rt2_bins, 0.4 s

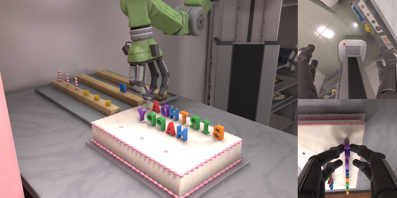R 506 -409 120, 9 15 -98, -71 71 4, 5, tips 18 -11 147, 18 11 147, -18 19 147, -18 -19 147. L 378 87 159, 0 0 -100, 0 -100 0, 126, tips 18 74 147, 18 -74 147, -18 -74 147, -18 74 147. Base. Camera 1308 -376 414, -93 -5 -36, -4 100 -1

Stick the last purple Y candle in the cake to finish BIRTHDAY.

0 128 128 120 128 128 128 255 128 128 128 128 128 128 128 128 128 128 128 128 128 128 128 128 128 128 0 128 128 128 128 128 128 128 128 128 128 128 128 128 128 128
